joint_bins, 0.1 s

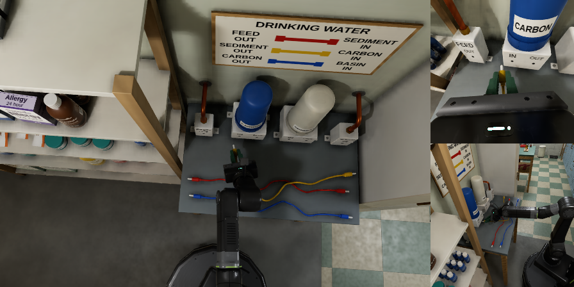R joints -29 15 79 13 35 -17, 592 256 93, 61 49 -62, 63 -78 0, 14. Torso joints 175. Base. Camera 339 200 1295, 20 11 -97, 48 -87 0

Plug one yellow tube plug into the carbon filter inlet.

124 130 137 99 118 165 0 128 128 128 128
